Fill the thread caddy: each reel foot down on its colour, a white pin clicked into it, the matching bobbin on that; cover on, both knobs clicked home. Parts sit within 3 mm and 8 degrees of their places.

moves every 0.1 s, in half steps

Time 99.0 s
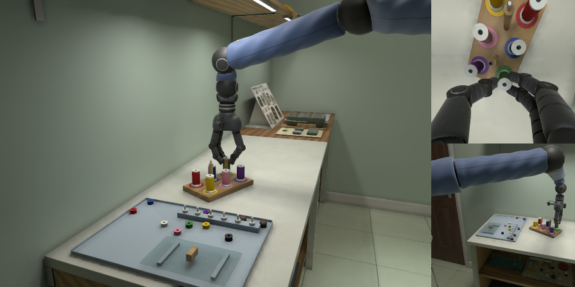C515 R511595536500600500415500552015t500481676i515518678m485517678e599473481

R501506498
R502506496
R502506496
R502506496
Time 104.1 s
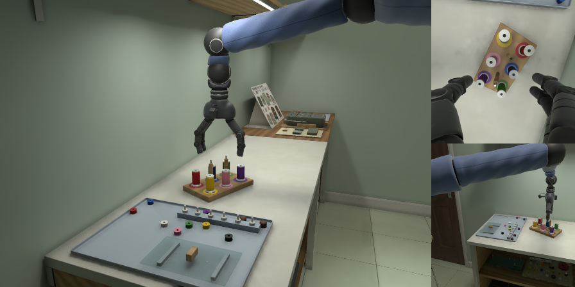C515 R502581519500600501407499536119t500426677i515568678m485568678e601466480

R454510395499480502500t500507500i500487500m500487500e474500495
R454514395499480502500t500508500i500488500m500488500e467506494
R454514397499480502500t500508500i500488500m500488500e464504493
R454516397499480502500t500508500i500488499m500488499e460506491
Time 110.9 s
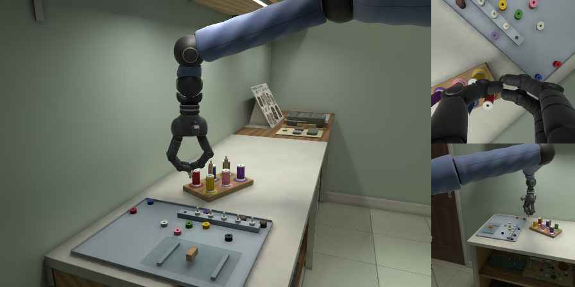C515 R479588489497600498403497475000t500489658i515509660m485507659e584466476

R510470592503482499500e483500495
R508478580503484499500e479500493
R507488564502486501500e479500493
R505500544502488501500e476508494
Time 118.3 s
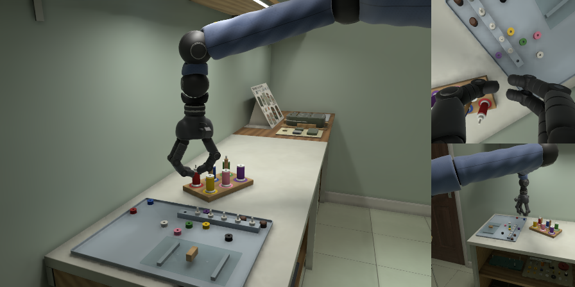C515 R484587473497600499409497458013t500482659i515517660m485517660e589467477

R508530423
R503528443
R503526464
R502522481
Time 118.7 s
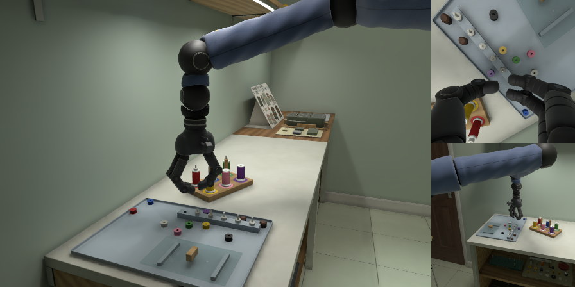C515 R485593462498600499409497458013t500482659i515517660m485517660e587469477

R501516492
R501508498
R501502498
hold
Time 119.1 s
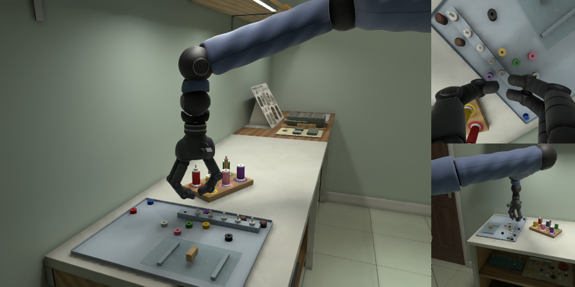C515 R485597460498600498409497458013t500482659i515517660m485517660e587471477

hold
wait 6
R501510498
R503522499
R503532499
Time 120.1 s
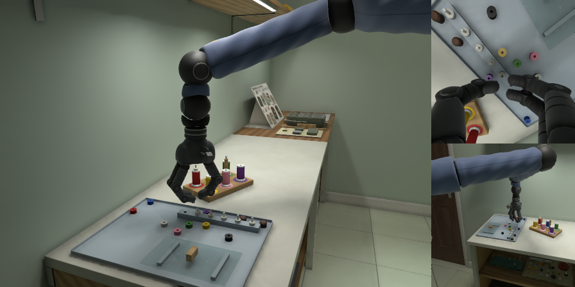C515 R485601460498600498409497458013t500482659i515517660m485517660e586472477

R501534498e486518498
R501532498e488512497
R502522496e488514497
R503514497
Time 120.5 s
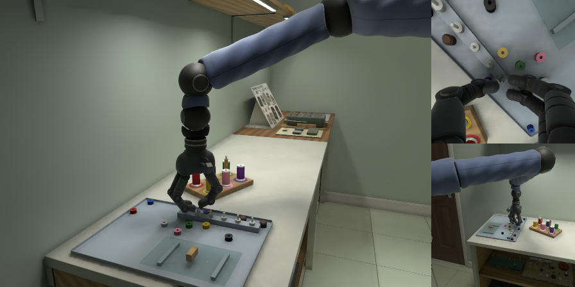C515 R485607460498600498409497458013t500482659i515517660m485517660e584475477

R501504498
hold
hold
Rt500504500i500496500m500496500
Rm500495500
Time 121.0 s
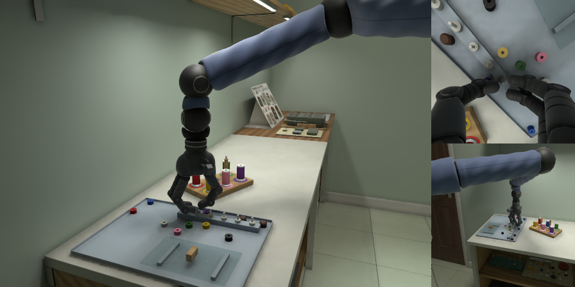C515 R485608461498600498409497458010t500483659i515516660m485515660e584475477

Rt500504500i500496500m500495500
Rt500504500i500496500m500495500
Ri500496500m500495500
Rt500504500i500496500m500495500
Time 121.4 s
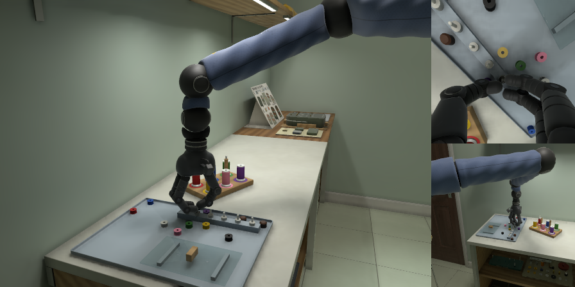C515 R485608461498600498409497458000t500488659i515511660m485509660e584475477

Rt500504500i500496500
Rt500500499i500500501m500499500
Rt500501498i500499499m500499499
Rt500502498i500498499m500498499
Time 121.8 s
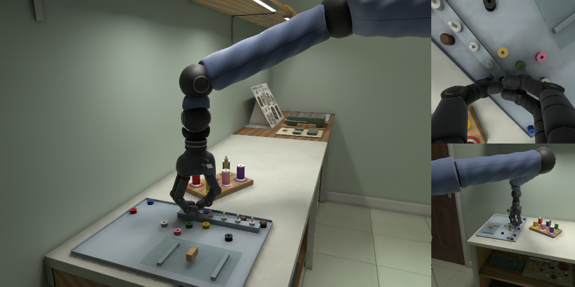C515 R485608461498600498409497458000t500489658i515510660m485507660e584475477

Rt500501499i500499499m500499499
Rt500501500
R502490496
R502482496
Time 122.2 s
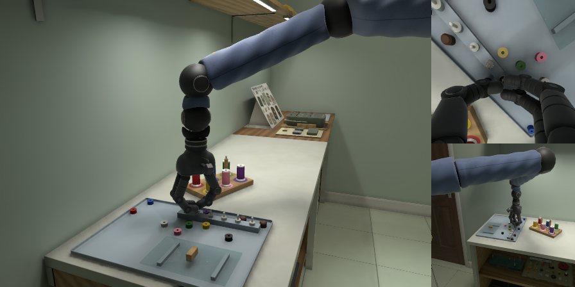C515 R485607461498600498409497458000t500489658i515510660m485506659e584475477

R501474498
R501470498i500498499
R500464504
R503462514
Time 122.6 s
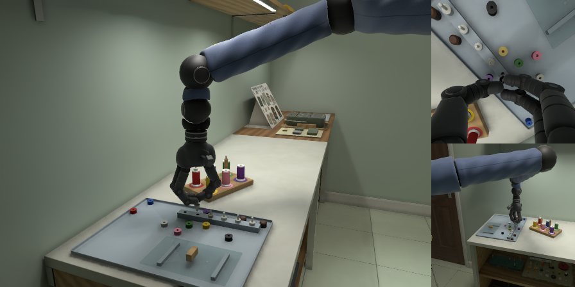C515 R485601462497600498409497458000t500489658i515510660m485506659e586473477

R505456533500498500500
R511452551e516482503
R513446569e521476503
R514444583
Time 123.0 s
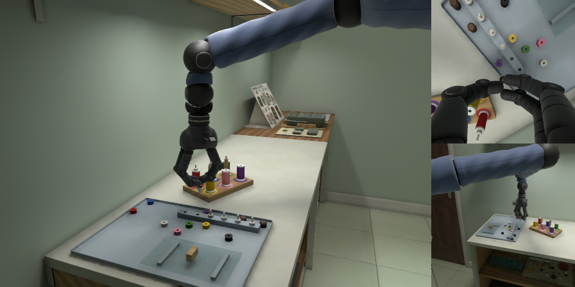C515 R487591474497600498410496457000t500489658i515510660m485506659e591469478

R514446592503498499500
R515448594
R516452599e509486500
R518456599t500502499m500499500e501488498
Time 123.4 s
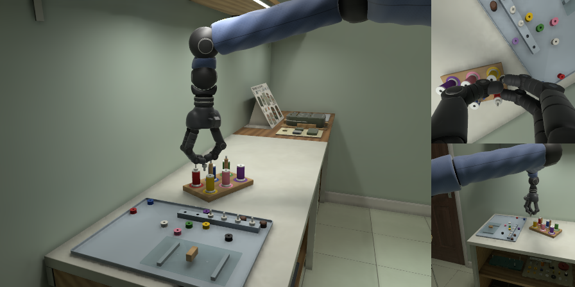C515 R490583492497600498410497456000t500489658i515510660m485506659e596465479

R517462601t500501500e493490497
R519470602e488496497
R515482594502498501500t500502499i500497499e482500496
R514496587
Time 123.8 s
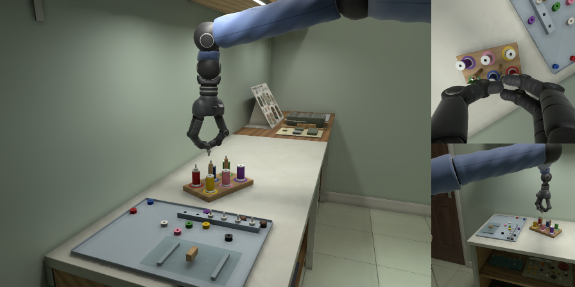C515 R493577513497600498410496456000t500489658i515510660m485505659e596463478

R513512571503498499500i500497498
R510526552
R507536529
R505538513
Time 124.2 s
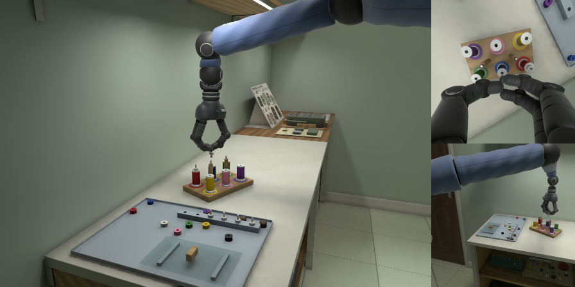C515 R495584526498600498411497455000t500489658i515510660m485505659e592467478

R501528503t500501499i500498499
R501518498t500501500m500501500
R502506496
R502502496
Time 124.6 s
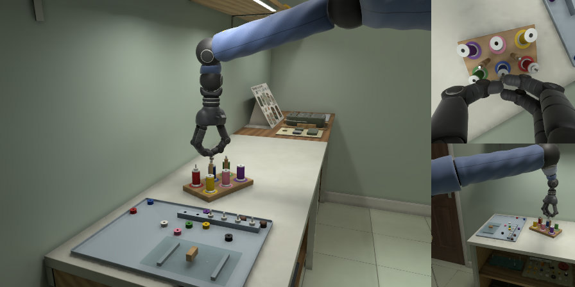C515 R496588526498600499411497455000t500489659i515510660m485506659e591469478

hold
hold
R502496496
Rm500499500
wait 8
R502500496
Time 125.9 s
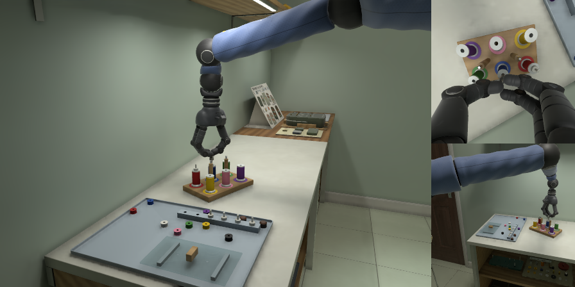C515 R495588526498600499411497455000t500489659i515509660m485505659e591469478

R504502495
R504502495
R504502495
R502504496
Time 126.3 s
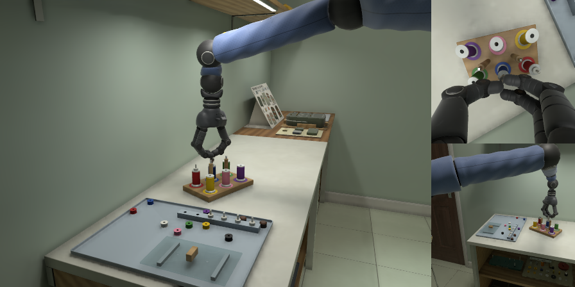C515 R496589526498600499411497455000t500489659i515509660m485505659e592470479

R502504496
R502504496
R502504496
R501506498
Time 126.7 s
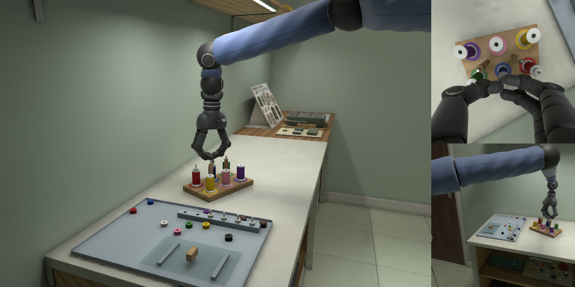C515 R496591526498600499411497455000t500489659i515509660m485505659e592471479

R501504498
hold
hold
Rt500502499i500498499
R501498498t500501499
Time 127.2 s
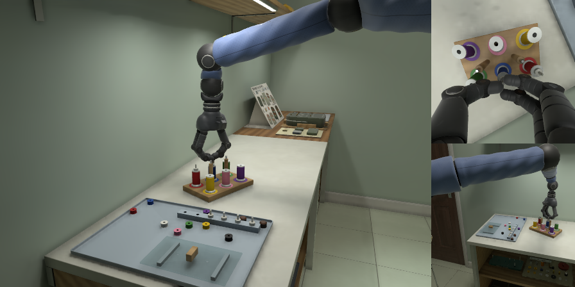C515 R496592526498600499411497455000t500489659i515509659m485505659e591471479

hold
R499500497
R499500497t500502499
R499502497
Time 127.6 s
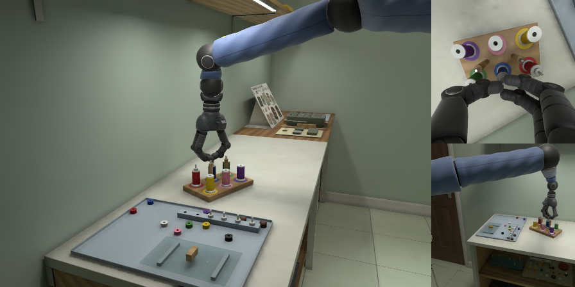C515 R496592526498600499411497455000t500489658i515509659m485505659e591472479

R501504498i500497499m500499500
R501506498
R502508496t500503500
R502508496t500503499
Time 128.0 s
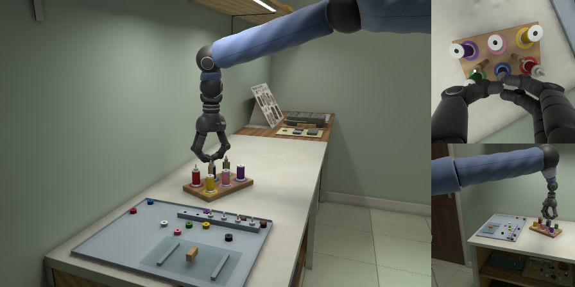C515 R495593526498600499411497455000t500490658i515509659m485505659e590472478

R502508496
R501510498m500499499
R501512498
hold
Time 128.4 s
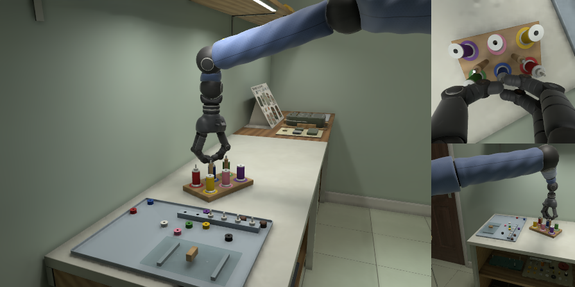C515 R495594526498600499411497455000t500490657i515510659m485504659e590473478

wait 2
R502504496
hold
R502500496
R502496496t500502500e488500497
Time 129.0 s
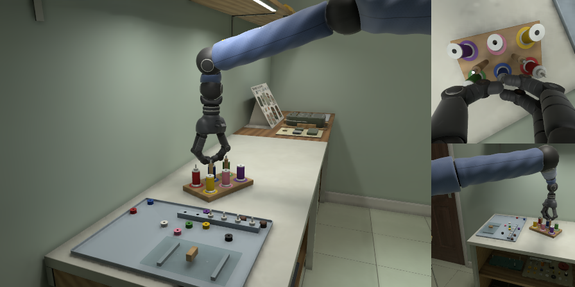C515 R495595526498600499411497455000t500490657i515510659m485504659e590473478

Rt500501500i500499500
Rt500499500i500501500m500501500
Rt500498500i500502500m500502500
Rt500496500i500504500m500504500
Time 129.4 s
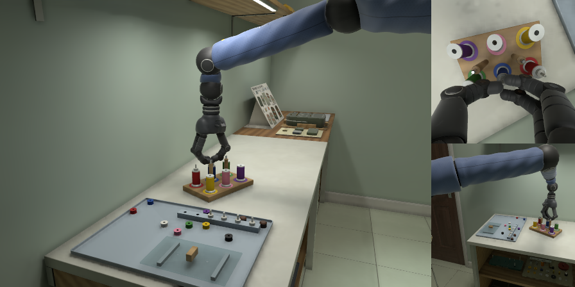C515 R495595526498600499411497455000t500489658i515510659m485505659e590472478

Rt500495500i500505500m500505500
Rt500492501i500508500m500510501
Rt500492501i500508501
Rt500492502i500505501m500507501
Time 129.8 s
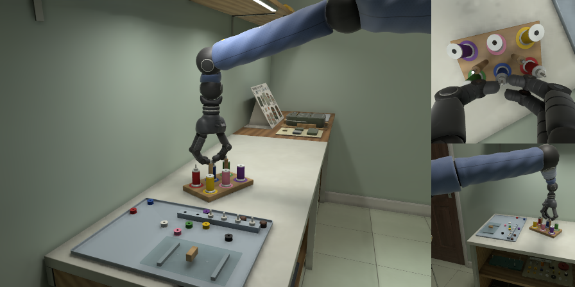C515 R495595526498600499411497455010t500482657i515517659m485514659e590472478

Ri500500501
R501496498t500500501
Rt500503500
hold
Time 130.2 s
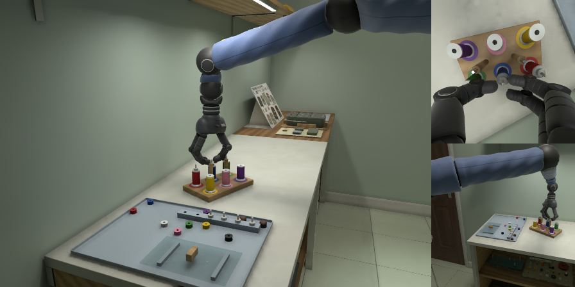C515 R495595526498600499411497455015t500480659i515518660m485517660e590472478

hold
R502482496t500501500
R502466495
R501454487
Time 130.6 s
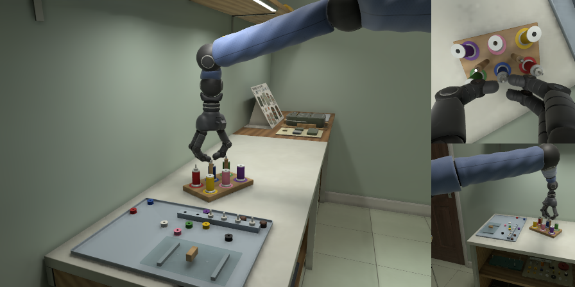C515 R496591526497600499411497455014t500481659i515517660m485517660e591471479

R501452472
R499454447
R499462423500498500500e519484502
R500472402e519484502
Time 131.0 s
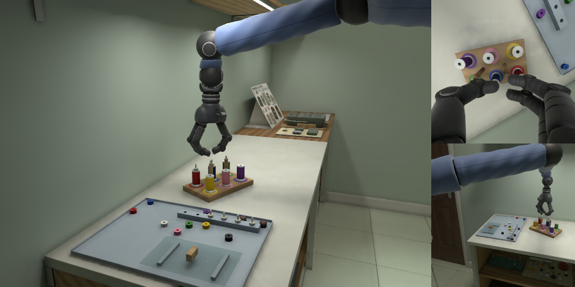C515 R495583514497600500411497454014t500481659i515517660m485517660e596467479

R501482389498498499500
R500490380
R501498383
R499504382498498499500e500500500
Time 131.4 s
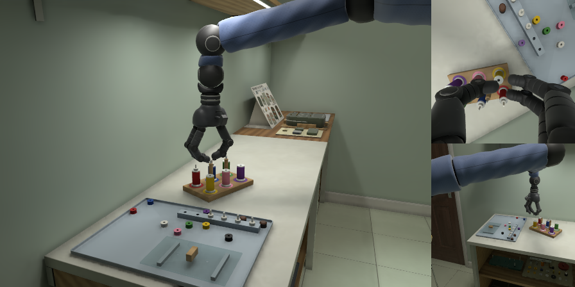C515 R495582490497600500411497454014t500481659i515517660m485517660e601465480

R499510382
R499516384
R500526386
R499532399497498501500e479512497
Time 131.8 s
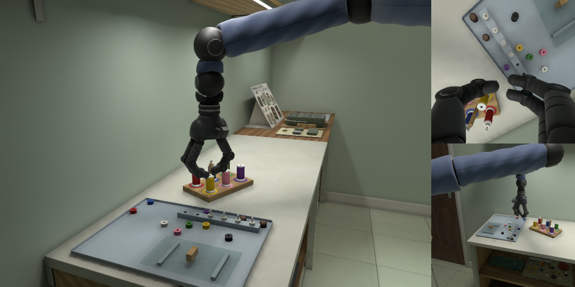C515 R494586467498600500412498453014t500481659i515517660m485517660e599466480

R499538417
R500538445
R501536468
R503528484
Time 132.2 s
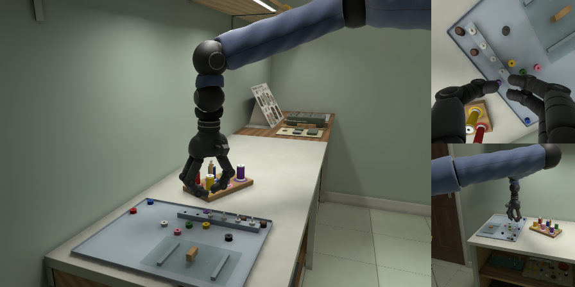C515 R494594457497600499412497452014t500481659i515517660m485517660e595469479

R501518494
R501510498
R501504498
hold
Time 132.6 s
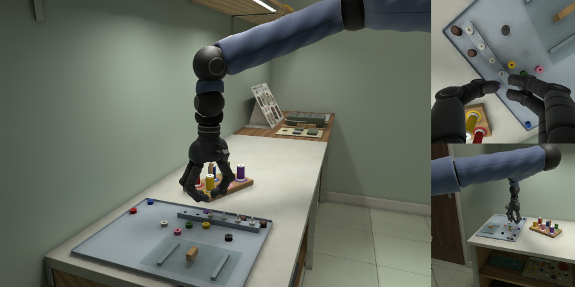C515 R494597456497600498412497452014t500481659i515517660m485517660e594471479

hold
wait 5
R502508496
R503522499
R503534499
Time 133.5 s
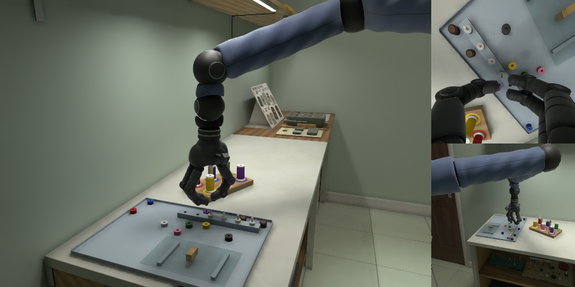C515 R494600457497600498412497452014t500481659i515517660m485517660e594472479

R501536498e486514498
R502530496
R501520498
R501512498
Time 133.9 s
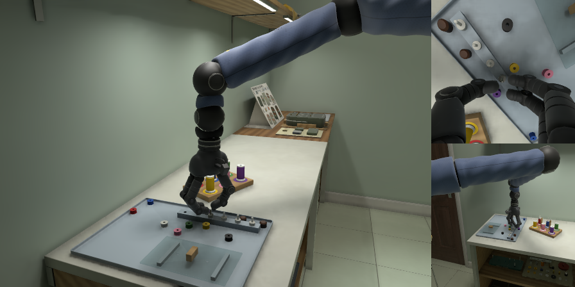C515 R494607457498600498412497452014t500481659i515517660m485517660e592474479

R501508498
hold
hold
Rt500504500i500496500m500496501
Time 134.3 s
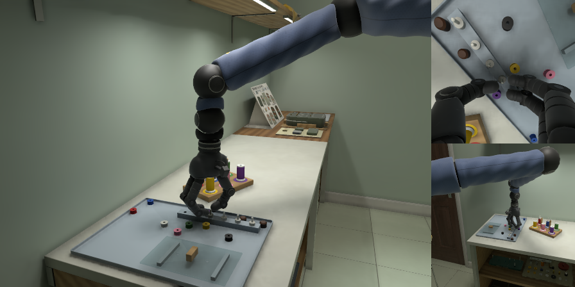C515 R494608457497600498412497452014t500481659i515517660m485517660e592475479

Rt500505500i500495500
Rt500505500i500495500m500495500
Rt500504500i500495500m500494500
Rt500504500i500495500m500494500
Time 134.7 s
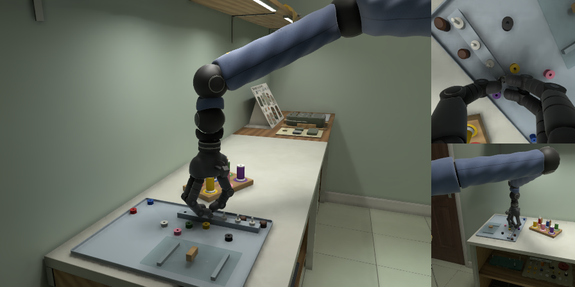C515 R494608457497600498412497452002t500487659i515511660m485511661e592475479

Rt500504500i500495500m500495500
Rt500504500i500496500
Rt500500499i500499499m500499499
Rt500502497i500498498m500498498
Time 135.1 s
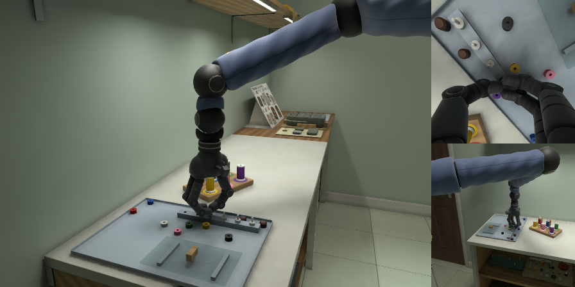C515 R494608457497600498412497452000t500489659i515509661m485507660e592475479

Ri500497497
Rt500504498m500497499
Rt500502499i500498499m500499500
R502490496
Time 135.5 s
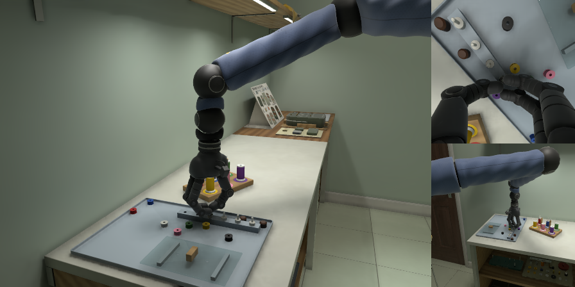C515 R494608457497600498412497452000t500489658i515509660m485505659e592475479

R502482496
R501476498
R500472500
R500466504
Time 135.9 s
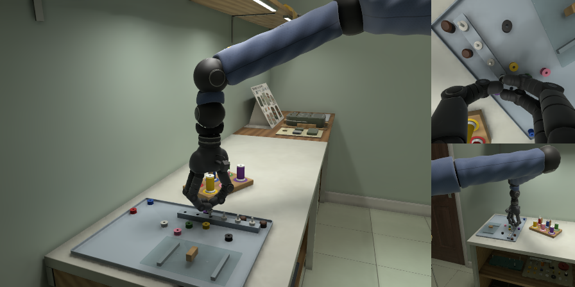C515 R494603457497600498412497452000t500489658i515509660m485505659e593474479

R500462511501498498500
R501458527
R500456544
R500454564e519480502
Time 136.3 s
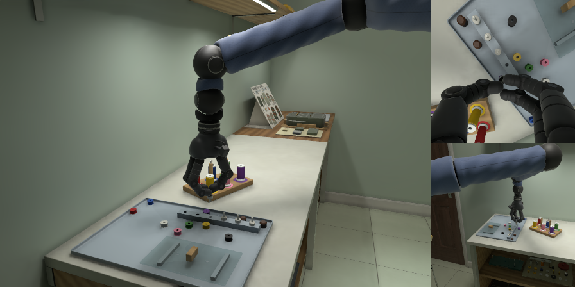C515 R494596463498600499413497451000t500489658i515509660m485505659e596471480

R499452578500498500500
R499454587
R499458591
R500464590e501488498
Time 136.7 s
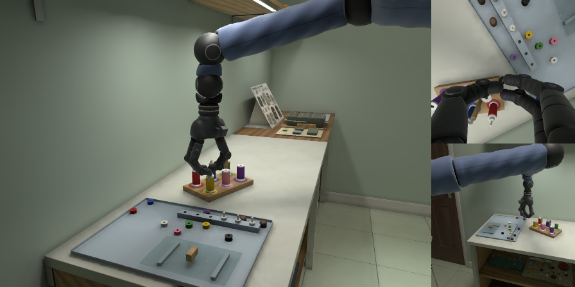C515 R494588480497600498413497451000t500489658i515509660m485505659e599467480

R501470583503498499500i500497499
R500478570
R501488557
R500500539
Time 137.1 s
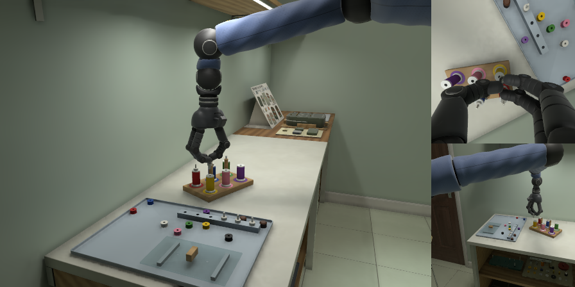C515 R494584498498600498414497450000t500489659i515509660m485505659e598466479

R500510524502498501500
R500514511
R502512501
R502506496
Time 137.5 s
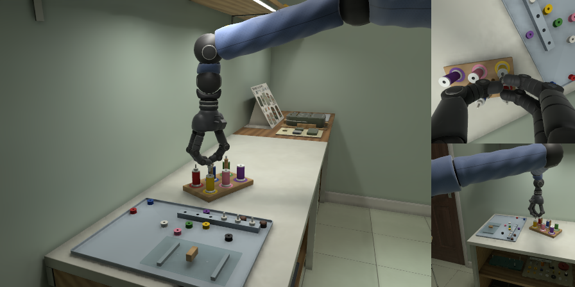C515 R494587500498600498414497449000t500489659i515509660m485505659e598467479

R502502496
hold
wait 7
R502498496
R502500496
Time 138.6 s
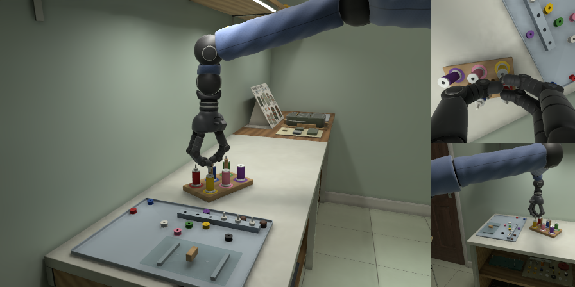C515 R494587500498600499414497449000t500489659i515509660m485505659e598468480

R502504496
R502504496
R502504496
R502504496
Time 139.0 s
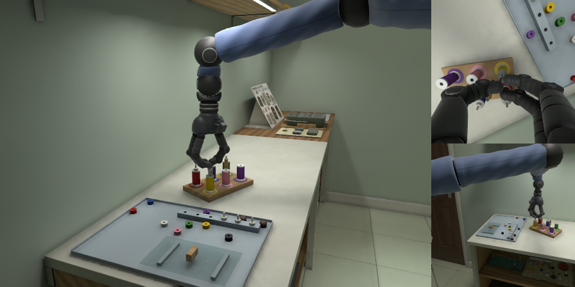C515 R494589500498600499414497449000t500489659i515509660m485505659e597468480

R503506497
R503506497
R502506496
R500506496
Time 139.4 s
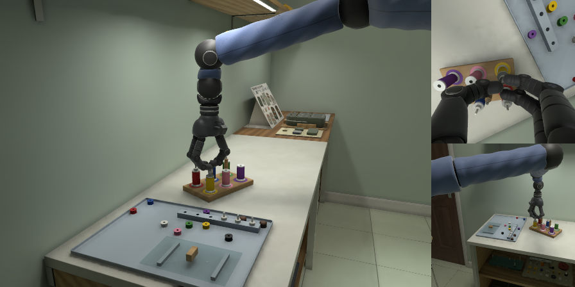C515 R494591500498600499414497449000t500489658i515509660m485505659e597469480

R501504498t500501500
hold
R501498498
Rt500502499
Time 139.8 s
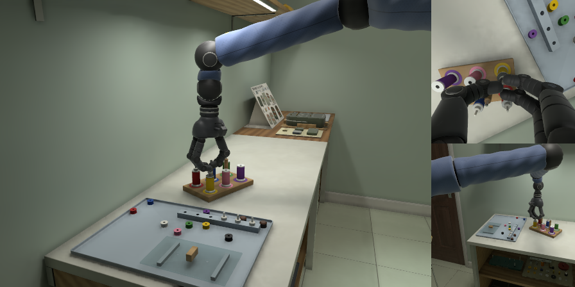C515 R494592500498600499414497449000t500489659i515508660m485505659e597470480

Ri500497499
Rt500503499m500499500
R501498498i500496498
R501500498e490500498
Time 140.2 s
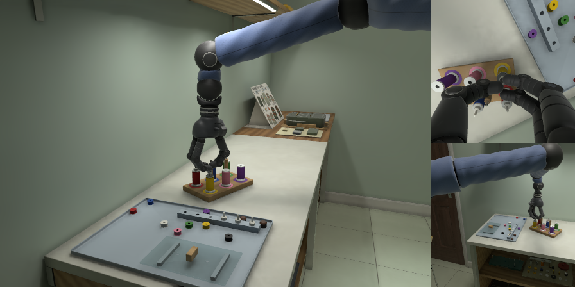C515 R494592500498600499414497449000t500489659i515509660m485505659e597470480

R501502498
R499504497
R502508496
R502510496
